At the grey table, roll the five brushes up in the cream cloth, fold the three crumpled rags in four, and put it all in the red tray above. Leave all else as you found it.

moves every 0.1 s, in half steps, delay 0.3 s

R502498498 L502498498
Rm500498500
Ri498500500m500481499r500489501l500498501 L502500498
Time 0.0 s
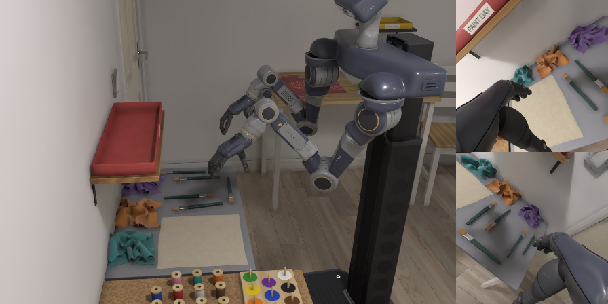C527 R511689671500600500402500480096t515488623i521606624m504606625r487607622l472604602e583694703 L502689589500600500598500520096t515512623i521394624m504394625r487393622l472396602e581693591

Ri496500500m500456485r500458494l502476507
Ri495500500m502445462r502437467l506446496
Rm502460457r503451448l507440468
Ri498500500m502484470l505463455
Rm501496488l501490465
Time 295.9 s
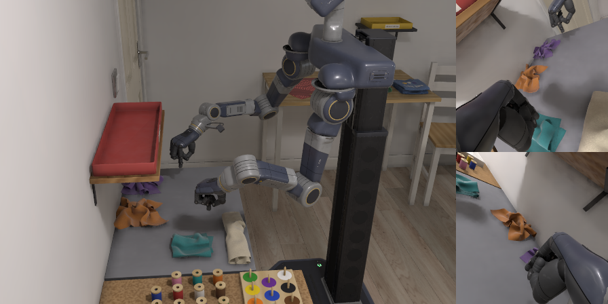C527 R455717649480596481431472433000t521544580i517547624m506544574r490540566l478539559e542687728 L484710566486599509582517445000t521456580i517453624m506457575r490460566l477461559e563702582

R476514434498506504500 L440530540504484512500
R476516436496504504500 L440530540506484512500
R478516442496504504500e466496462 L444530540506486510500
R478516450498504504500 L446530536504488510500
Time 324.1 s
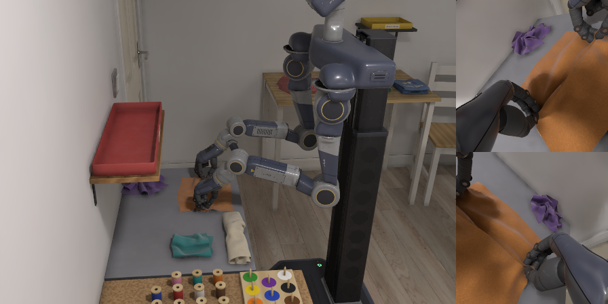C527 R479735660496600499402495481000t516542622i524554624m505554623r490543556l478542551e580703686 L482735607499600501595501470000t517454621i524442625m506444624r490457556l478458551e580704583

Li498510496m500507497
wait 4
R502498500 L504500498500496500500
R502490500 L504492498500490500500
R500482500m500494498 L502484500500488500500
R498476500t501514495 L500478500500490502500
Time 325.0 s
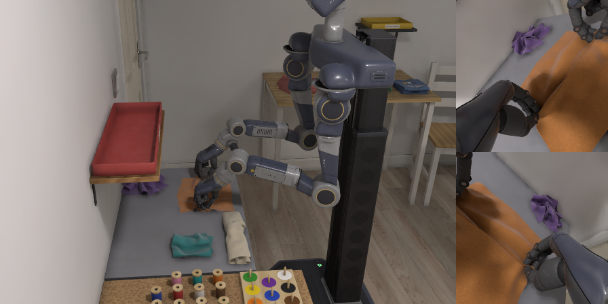C527 R479735660496600499402496481000t516542622i524555624m505554623r490543556l478542551e580703686 L482735607499600501595501470000t517454622i524442625m507444624r490457556l478458551e581704583

R496472500 L498472500500490502500i498511496
R494468500i498491497m500494497 L496470500500490500500t501489495
R492466500t501515494m500493497 L494468500500490500500
R490466500 L494466500500492502500m499504498
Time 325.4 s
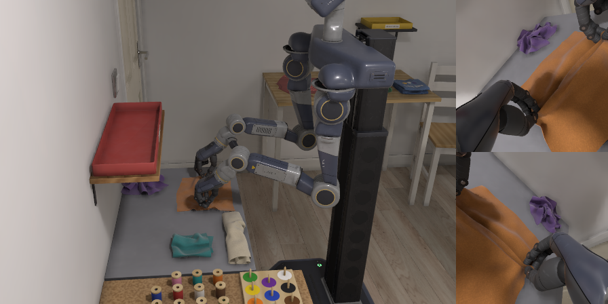C527 R479731660496600499402496481000t516542622i524555625m505554624r490543556l478542551e577704688 L482731607498600501597502478000t516452621i524443625m506448622r490457556l478458551e580704583

R492466498i497490496 L494466500500492502500t499506504i500502501m500500503r500503510l501503509
R492466498m500492496 L492464500500490502500
R490466498 L492466498500492502500i500504500m501501502
R488466500 L492468498500494500500t499499499m500501499l500499501
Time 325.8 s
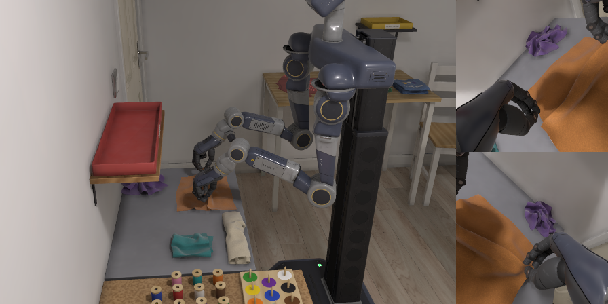C527 R477725660496600499402496481000t516542623i524555625m505553624r490543556l478542551e573704690 L481725607498600501599502484000t516451620i523445624m506448622r490457556l478458551e577704584

R488472500 L490472498500494500500t499498499i499504499m500501499r500499498l500499498
R494486500 L494484500r500500497
R500496500 Lr500500497l500500497
Lr500500497
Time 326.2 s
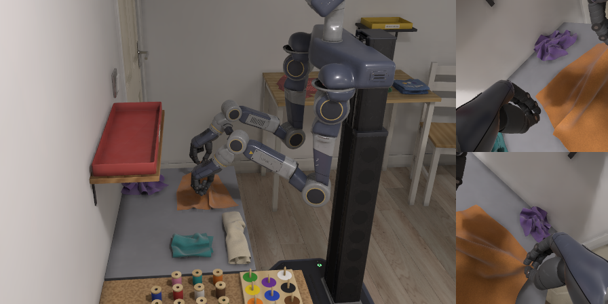C527 R474718660496600499402496481000t516542623i524555625m506553624r490543556l478542551e565704693 L479718607497600501599503490000t517455624i524446626m506449625r490460566l479461560e573704585

Lr500499498l500499498
hold
L504504502t499500500i499502499m500499500l501500500
L506510506500498500500t499503500i500501499m500498500r500500502l501501502
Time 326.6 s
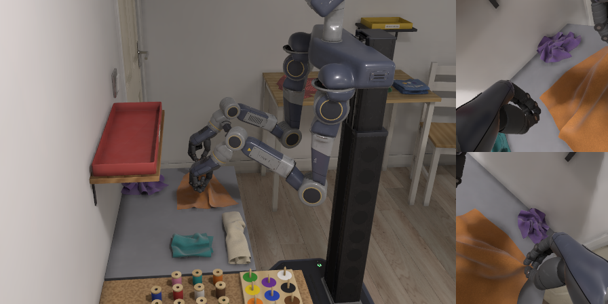C527 R473716660496600499402496481000t516542623i524555625m506553624r490543556l478542551e563704694 L478716607496600501600504492000t516455623i524446626m506449624r490460562l478461556e571704585

L508512508t499513501i501490501m500489501l501502503
L510512508t499507501i500498500m500496501r500500502
L510512508t499511501i500492500m500491501r500500502l500500502
L508512510500498500500t499503500i499500499m500498500r500500502
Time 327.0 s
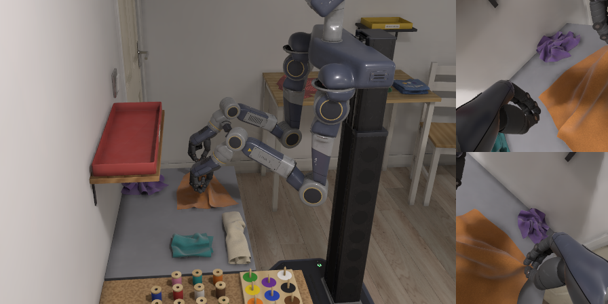C527 R473716660496600499402496481000t516542623i524555625m506553624r490543556l478542551e563704694 L478718608497600501600503493000t516456623i524446626m506448624r490459562l479461557e572704585

L508514510t500510500i500491499m500490500r500500502
L508514508500498500500t500502500i500498500m500498500
L510512508t500508500i500492500m500492500r500501501
L510512508t500502500i500498500m500498500
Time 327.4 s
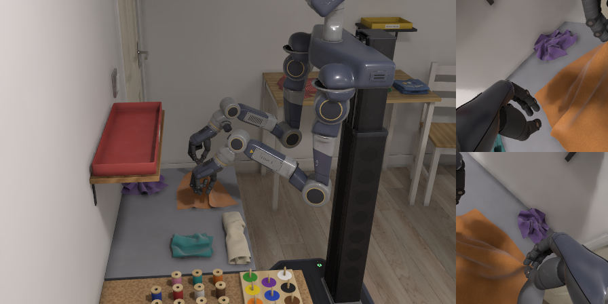C527 R473716660496600499402496481000t516542623i524555625m506553624r490543556l478542551e563704694 L480720609497600501600503493013t515467624i524439626m506439625r490459565l479461559e574704584

L508514508500498500500t500510500i500491500m500490500
L508514508t500512500i500488500m500488500
L508514508
L506516506
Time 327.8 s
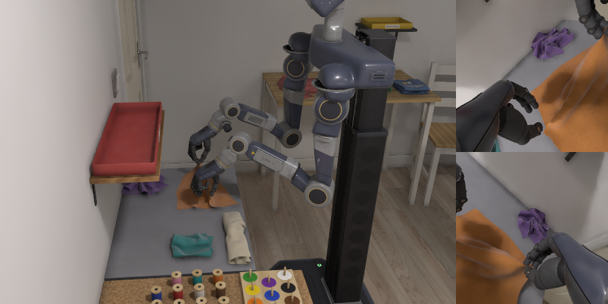C527 R473716660496600499402496481000t516542623i524555625m506553624r490543556l478542551e563704694 L482723611497600501600503494026t515474624i524432625m506432625r490460566l479461559e577704584

L506518504
L506520504
L506518504
L506518504
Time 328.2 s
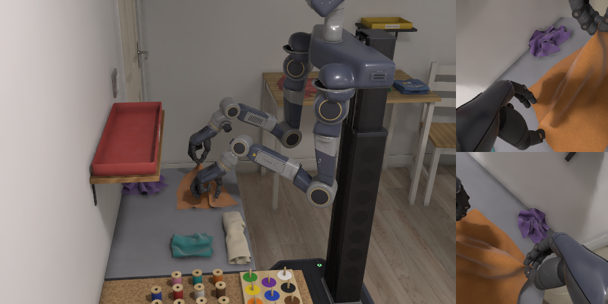C527 R473716660496600499402496481000t516542623i524555625m506553624r490543556l478542551e563704694 L483727613497600500600503495049t515485624i524421626m506421626r490460566l479461559e578704583

L504516502
L504514500
L502514500
L502512500
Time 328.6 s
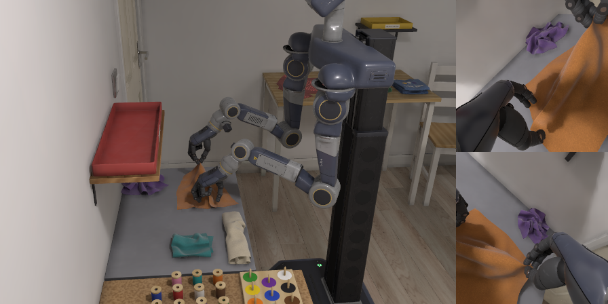C527 R473716660496600499402496481000t516542623i524555625m506553624r490543556l478542551e563704694 L484731614497600500600503495050t515485624i524421625m506420626r490460566l479461559e580704583

L502510500
L502506500
L502506500
L502508500
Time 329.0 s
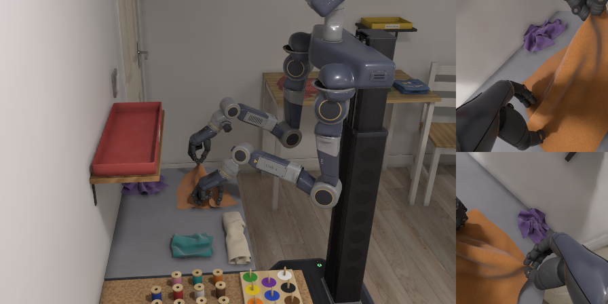C527 R473716660496600499402496481000t516542623i524555625m506553624r490543556l478542551e563704694 L484734614497600500600503495050t515485624i524421625m506420626r490460566l479461559e581704582

hold
Lt501500500
hold
hold
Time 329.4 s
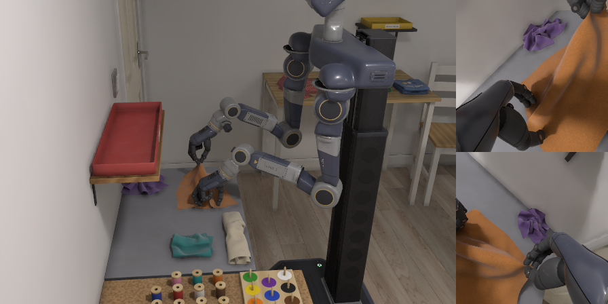C527 R474716660496600499402496481000t516542623i524555625m506553624r490543556l478542551e563704694 L484735614497600501600503495050t514486624i524421625m506420626r490460566l479461559e581704582

Lt501498501i500502500m500502500
Lt501494500i500503500m500503499
Lt501486498i499506499m500506498r500500497l500499498
Lt502481497i499508499m500508498l501500497
Lt502483497i499508499m500508499r500500497l501500497
Lt501491499r500500497l501500498
Lt500499501i500503500r500500497l500500498
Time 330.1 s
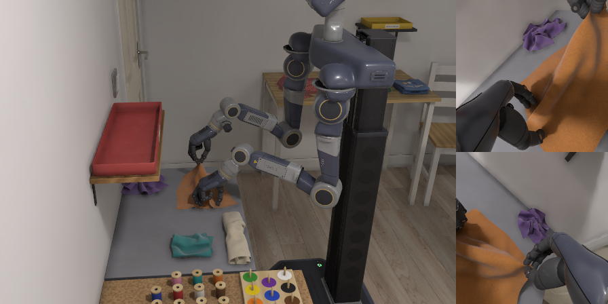C527 R474716660496600499402496481000t516542623i524555625m506553624r490543556l478542551e563704694 L484735614497600500600503495038t515479623i523425625m506425624r490460564l479460558e581704582

Lt499503502m500501501r500500497l500500498
Lt499504501r500500497l500500498
Lt499505501
Lt499507502i501498501m500498501r500500501l500500501
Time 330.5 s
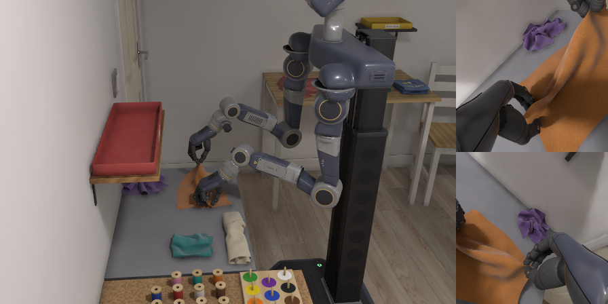C527 R473716660496600499402496481000t516542623i524555625m506553624r490543556l478542551e563704694 L484735614497600501600503495020t516467622i523431624m506432623r490460561l479461555e582704582

Lt499510502i501496501m500496501r500500504l500501503
Lt499512502i501495501m500495501l500500505
Lt500512502l500500504
Lt500511502r500500502
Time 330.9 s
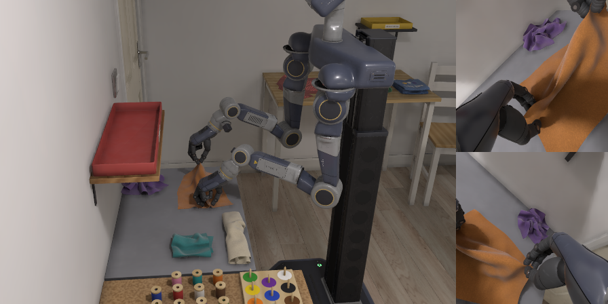C527 R473716660496600499402496481000t516542623i524555625m506553624r490543556l478542551e563704694 L484735614497600501600504495023t515469623i523431625m506431625r491460560l479461554e582704582

Lt500511501r500500502l500500502
Lt500510501
Lt500510501r500500502
hold
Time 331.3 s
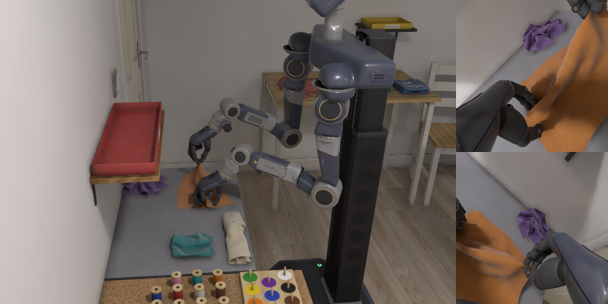C527 R473716660496600499402496481000t516542623i524555625m506553624r490543556l478542551e563704694 L483735614497600501600504495034t515476624i524427626m506427625r491460564l479461559e581704582

L504508498t500501500i500502499m500501499r499499501
Lt501493499i499505499m500504499r499499499l500500499
Lt500495500i500503500m500503500r500499500l501500500
Lt500493500i500503500m500502500l501500499
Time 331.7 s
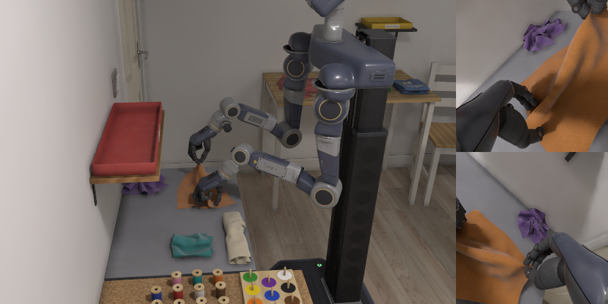C527 R473716660496600499402496481000t516542623i524555625m506553624r490543556l478542551e563704694 L483735614497600501600503495039t515481624i524427626m506427625r491460566l478461560e581704582

Lt500500501i500500501r500500501l501500500
Lt500495499i500503499m500502499
Lt501488498i499506499m500506499r500500497l500500498
Lt500498500i500501500m500499501r500501500l499500500
Lt501491498i500504499m500502499r500500499l500500499
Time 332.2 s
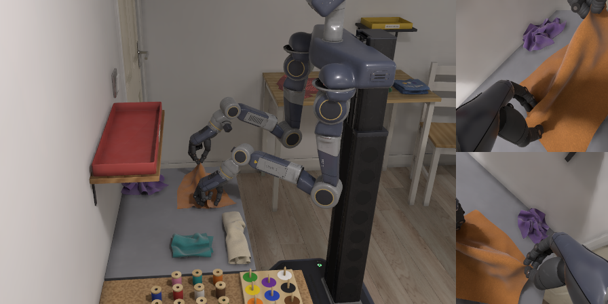C527 R474716660496600499402496481000t516542623i524555625m506553624r490543556l478542551e563704694 L484735614497600501600503495032t515477624i524431626m506430625r490460566l479461559e581704582

Lt500503501i500498501m500499501r500500502l500500501
Lt500501500i500499500m500501500
Lt501495499i500503499m500504499r500500499l500500499
Lt501485496i499509498m500508497r500500497l501500497
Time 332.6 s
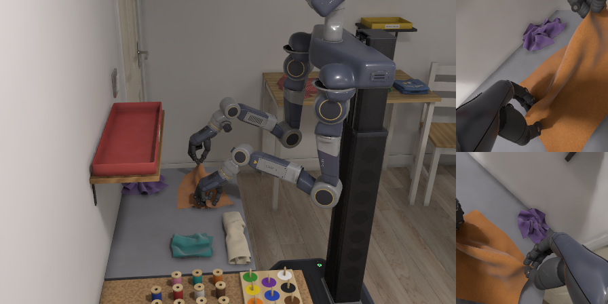C527 R473716660496600499402496481000t516542623i524555625m506553624r490543556l478542551e563704694 L484735614497600501600503495022t515471623i523435625m506432625r490460565l478461559e581704582

Lt502480494i499511497m500510497
Lt501486496r500500497l501499497
Lt500496499i500504499m500503500r500500497
Lt500500501i500502500m500501500r500500497l500500498
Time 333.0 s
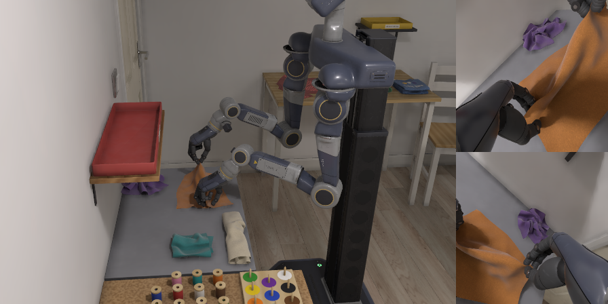C527 R473716660496600499402496481000t516542623i524555625m506553624r490543556l478542551e563704694 L484735614497600500600503495012t516465622i523438624m506437623r490460564l479461558e581704582

Lt500502502m500501501r500500497l500500498
Lt500498500i499503500m500502500l500500498
Lt500498500r500499497l500499498
Lt501493498i499506499m499504499
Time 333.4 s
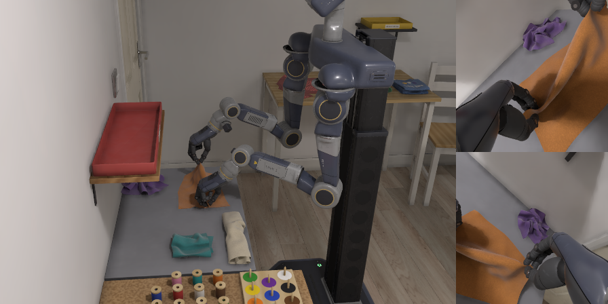C527 R473716660496600499402496481000t516542623i524555625m506553624r490543556l478542551e563704694 L484735614497600500600503495001t516458621i523442624m506442623r490460560l479460554e582704582

Lt501492497m499505499l500499499
Lt501487494i499509497m499507497r499499499l500499499
Lt502484493i499510497m500508497
Lr500498499
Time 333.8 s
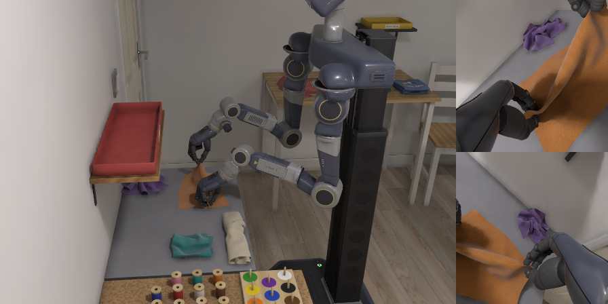C527 R473716660496600499402496481000t516542623i524555625m506553624r490543556l478542551e563704694 L484735614496600501600504495000t516458622i523443624m506443623r490459557l479459552e582704582

Lt502484493m500508497
Lt501483492i498510496
Lt501482492i498511496m500509496
hold
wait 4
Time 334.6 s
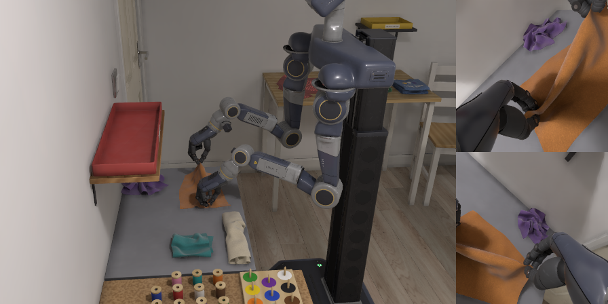C527 R473716660496600499402496481000t516542623i524555625m506553624r490543556l478542551e563704694 L483735614496600501600504495000t517458622i524445625m507445624r490457556l478458551e582704582

hold
L504496500
L502488500
L500480500t501481492i497511496
L498476498
L496474496
L492474496i497512495m498510496
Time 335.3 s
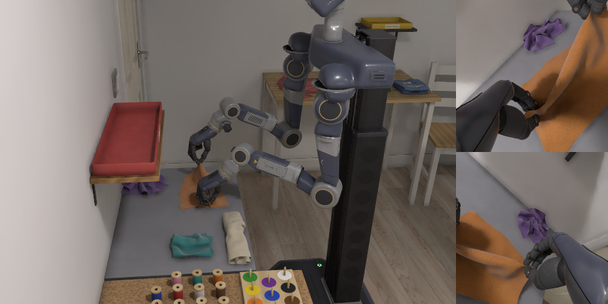C527 R473716660496600499402496481000t516542623i524555625m506553624r490543556l478542551e563704694 L484734614497600500600503495000t517459622i524445625m507445624r490457556l478458551e581704582

R500498500 L490472496
R500498500500498500500 L490470496
L490468496
L490468496t501481492
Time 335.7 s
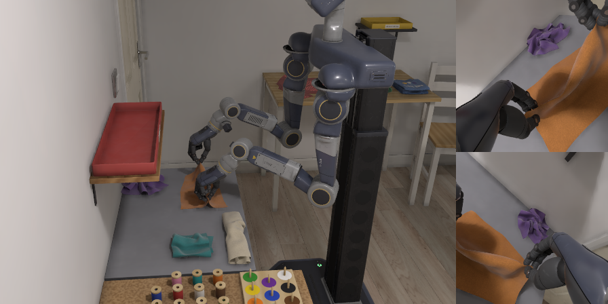C527 R473716660496600499402496481000t516542623i524555625m506553624r490543556l478542551e562704694 L482728613497600500600503495000t517458622i523445625m506446624r490457556l478458551e578704583

R500498500 L492470496
L490470496
R500496500500498500500 L490470494i498513495
R498494500 L490472496t501481491
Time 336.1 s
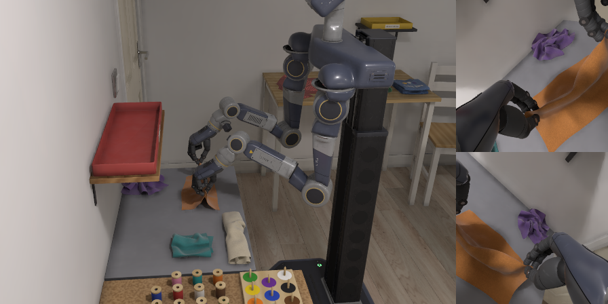C527 R473716660496600499402496480000t516542623i524555625m506553624r490543556l478542551e562704694 L480722612497600500600503495000t517458622i523444625m505447624r490457556l478458551e574704584

R494488500 L488474498500500502500
R490484500 L486476498m500508496
R486482498500498502500 L486478496
R486480498 L486480496
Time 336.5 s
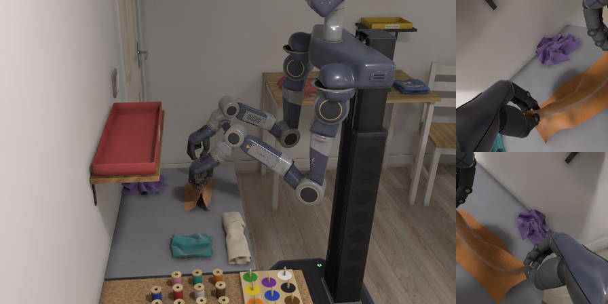C527 R472715660496600499402496479000t516542623i524555625m506553624r490543556l478542551e561703695 L477716611497600500600503495000t517457622i525444625m505448624r490457556l478458551e569703586

R486478498 L486480498500500502500
R486478500 L486480498
R486480498500498502500 L486478496500500502500
R488482498 L488480496
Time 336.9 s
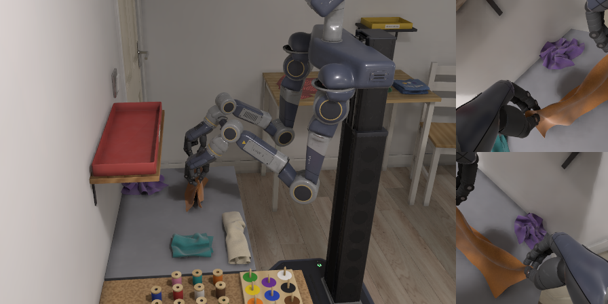C527 R469710659496600499403495478000t516542623i524555625m506553624r490543556l478542551e554702697 L473710611496600500600504495000t517457622i525444625m505448624r490457556l478458551e563702587

R494488500 L494488498
R500494500 L500496500
hold
hold
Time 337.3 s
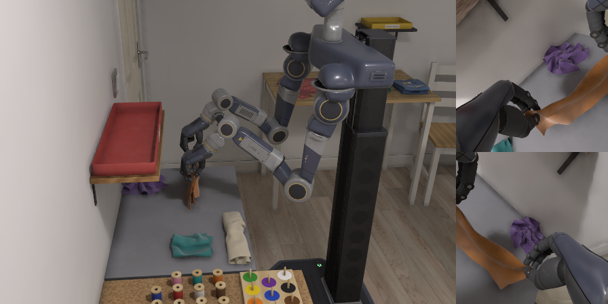C527 R466707659495600499403495477000t516542623i524555625m506553624r490543556l478542551e549701698 L470707610495600500600505495000t517457622i525444625m505448624r490457556l478458551e559701588

hold
hold
L502498500
hold
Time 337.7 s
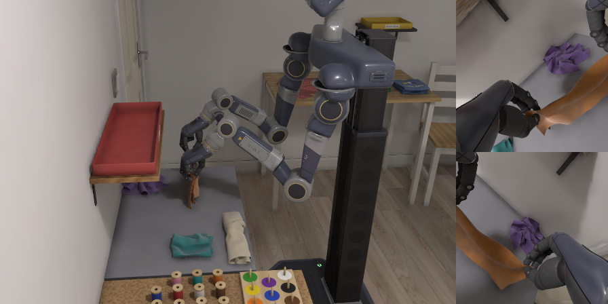C527 R466707659495600499403495477000t516542623i524555625m506553624r490543556l478542551e549701698 L470707610495600500600505495000t517457622i525444625m505448624r490457556l478458551e559701588

hold
R510506502500500502500 L512506498500500502500
R520514502498500504500 L522514498500500504500
R526516504498500504500 L526516500500500506500
R526516504500500506500 L526516500500500506500
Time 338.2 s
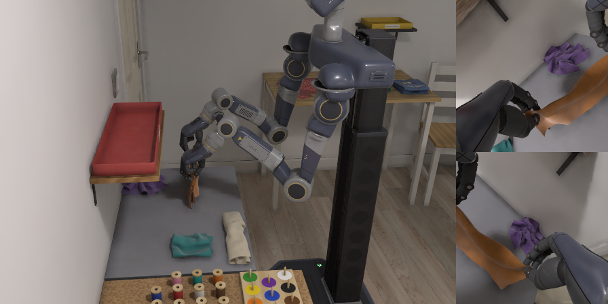C527 R466707659495600499403494477000t516542623i524555625m506553624r490543556l478542551e549701698 L470707610495600500600505495000t517457622i525444625m505448624r490457556l478458551e559701588

R524518504500500506500 L524516498500500506500
R524518502500500506500 L524518498500500506500
R524518502498500506500 L526518500500500506500
R526518502498500508500 L526518502502500506500
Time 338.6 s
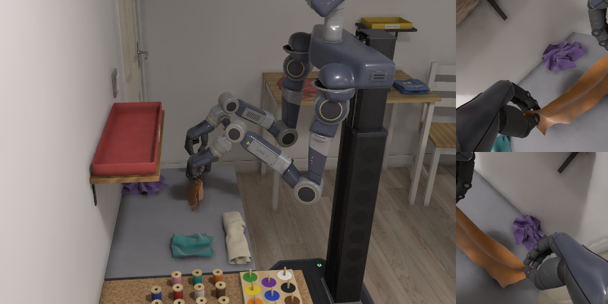C527 R471711660490600498403490477000t516542623i524555625m506553624r490543556l478542551e562704694 L476711610490600500599510495000t517457622i525444625m505448624r490457556l478458551e569703585

R526518502498500508500 L526518502502500508500
R526520504498500508500 L526520500500500510500
R526520504498500510500 L526520502500500510500
R526520502500500510500 L526520502500500510500
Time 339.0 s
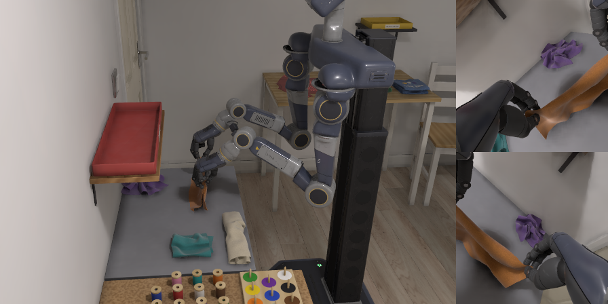C527 R476715661485599496404485477000t516542623i524555625m506553624r490543556l478542551e575704688 L481715610485599501599515495000t517457622i525444625m505448624r490457556l478458551e579704583

R526520502500500508500 L526520502500500510500
R526520500498500510500 L526520502502500510500
R526520502496500510500 L526520502502500510500
R526518502496500510500 L526518502500500510500
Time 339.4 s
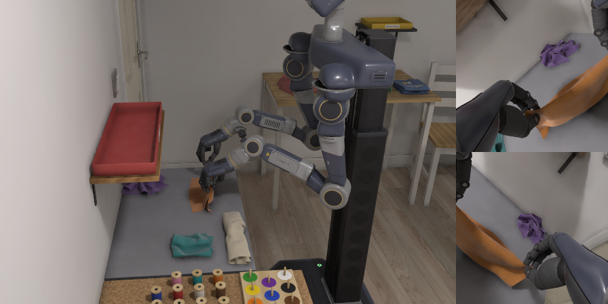C527 R481719661479598496405479478000t516542623i524555625m506553624r490543556l478542551e586702683 L486719611479598501598521495000t517457622i525444625m505448624r490457556l478458551e588703581

R526518502498500512500 L526518502500500510500
R526518502498500512500 L526518502500500512500
R526518502498500510500 L526518502500500512500
R526518502498500510500 L526516500502500512500
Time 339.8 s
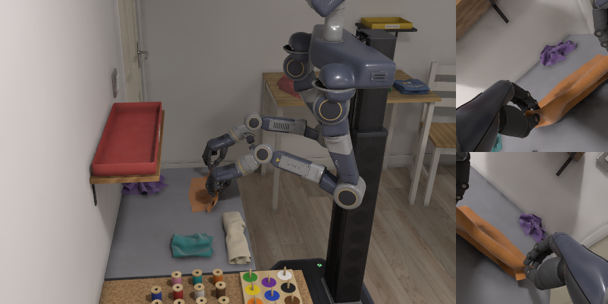C527 R486724662471595493407470478000t516542623i524555625m506553624r490543556l478542551e601695677 L491724611470595501595530495000t517457622i525444625m505448624r490457556l478458551e601700577

R524516502498500512500 L524518500502500512500
R524516502498500512500 L524518502500500510500
R524516502498500510500 L522516502500498510500
R522514502498500508500 L522514502500500510500
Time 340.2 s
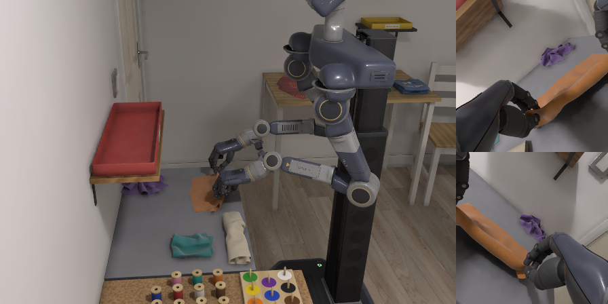C527 R491728662463592491410462479000t516542623i524555625m506553624r490543556l478542551e611690678 L496728611462592502592538495000t517457622i525444625m505448624r490457556l478458551e611696574

R522514502498500508500 L522512502500500510500
R520514502498500510500 L522512500502500510500
R520512502498500510500 L520512500502500510500e530482516
R520512502498500508500 L520512502500500508500e526484518
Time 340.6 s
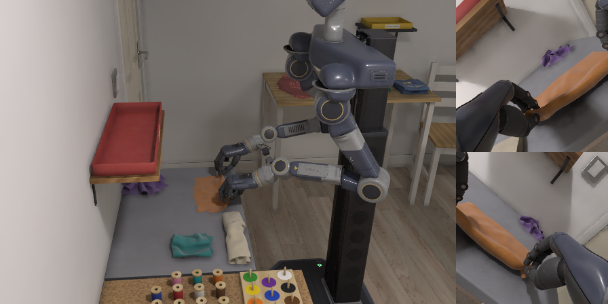C527 R495731662457590490413456479000t516542623i524555625m506553624r490543556l478542551e615687682 L500731612456590502590544495000t517457622i525444625m505448624r490457556l478458551e616693575

R512508502 L512508502500500504500e516488516
hold
R500500500
hold
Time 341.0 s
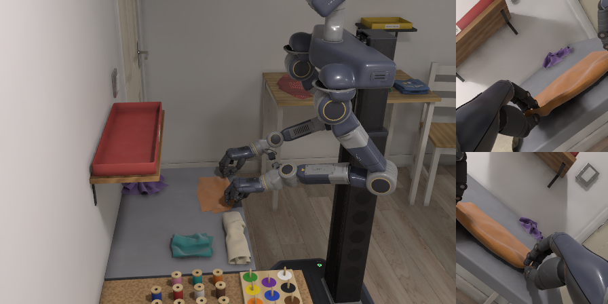C527 R500733663451587489416450480000t516542623i524555625m506553624r490543556l478542551e619684690 L504733612450587502587550496000t517457622i525444625m505448624r490457556l478458551e623689579

hold
hold
hold
hold
hold
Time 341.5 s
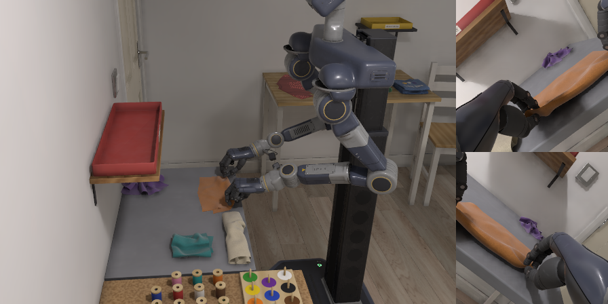C527 R500733663451587489416450480000t516542623i524555625m506553624r490543556l478542551e619684691 L504733612450587502586550496000t517457622i525444625m505448624r490457556l478458551e624689580

L502498500t501482492r499500500
Lt500491496i497507497m501502498r499501502l501501502
Lt498503501i498500499m501496501r500502507l501502505
L500498500t498509502i499496500m501492502r500502509
L500496500t497513502i500493500m500489502l500501503
L502496500i500495500m500493501r500501503l500500502
L504496500t499508500i500494500m500494500r500500501l500500502
